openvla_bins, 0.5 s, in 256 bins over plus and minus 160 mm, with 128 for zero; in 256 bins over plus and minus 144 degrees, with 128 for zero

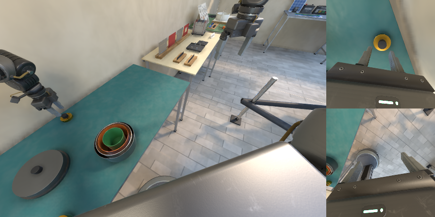R 283 -232 462, 0 63 77, 96 -22 18, 110. L -583 12 611, 0 64 77, -30 -74 61, 48. Base. Camera 559, 0 -63 -77

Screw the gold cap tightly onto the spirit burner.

128 128 128 128 128 128 255 125 131 133 128 128 128 111 128 128 128
